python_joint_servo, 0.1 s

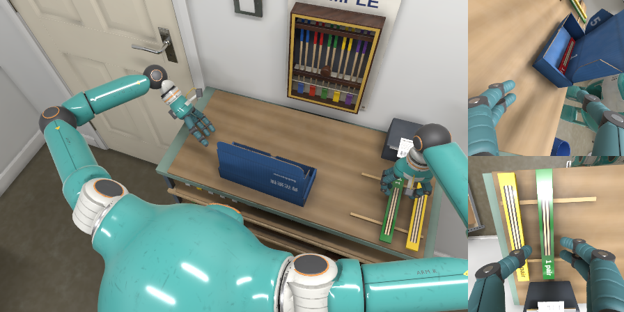R joints 73 91 -52 107 97 -88 -56, 446 -388 934, -1 0 -100, 0 100 0, 43, tips 0 -31 146, 12 30 147, -12 29 147. L joints 67 78 -50 100 -48 72 -118, 437 194 940, -20 -71 -67, -76 -32 57, 97, tips 0 58 145, 12 -56 147, -12 -56 147. Torso joints 441. Base. Camera -128 -234 1855, 48 29 -83, 39 -92 -9
right.servo_j([1.274, 1.595, -0.909, 1.860, 1.689, -1.537, -0.970])
right.gripper.move(0.043)
right.move_thumb(0.000, -0.031, 0.146)
right.move_index(0.012, 0.030, 0.147)
right.move_middle(-0.012, 0.029, 0.147)
left.servo_j([1.178, 1.370, -0.880, 1.741, -0.829, 1.263, -2.062])
left.gripper.move(0.097)
left.move_thumb(0.000, 0.058, 0.145)
left.move_index(0.012, -0.056, 0.147)
left.move_middle(-0.012, -0.056, 0.147)
torso.move(0.441)
base.move(0.000, 0.000, 0.000)

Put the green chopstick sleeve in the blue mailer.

right.servo_j([1.275, 1.596, -0.909, 1.861, 1.689, -1.538, -0.969])
right.gripper.move(0.044)
right.move_middle(-0.012, 0.030, 0.147)
left.servo_j([1.073, 1.517, -0.869, 1.906, -0.772, 1.181, -2.117])
left.move_index(0.012, -0.057, 0.147)
